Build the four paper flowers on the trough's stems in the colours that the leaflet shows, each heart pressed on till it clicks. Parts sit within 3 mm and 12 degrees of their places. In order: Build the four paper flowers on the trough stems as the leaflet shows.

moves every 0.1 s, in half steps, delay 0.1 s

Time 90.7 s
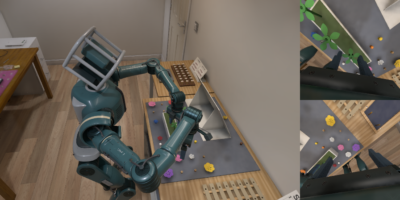C540 R543693389499600500462499408110e497650332 L539722452500600500570500429048e506658520

L500510500
L500508500
hold
hold
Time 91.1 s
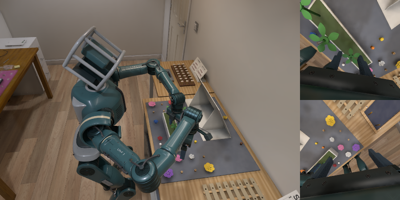C540 R543693389499600500462499408110e497650332 L539724452499600500570500429048e506659520

hold
L500500500500500500508
hold
hold
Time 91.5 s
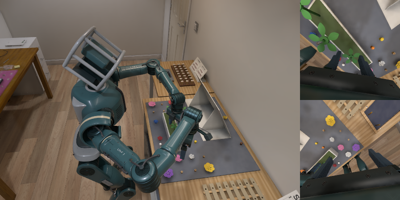C540 R543693389499600500462499408110e497650332 L539724452500600500570500429053e506659520

hold
L500492500
L500476500
L503450503
L504422511500502500500
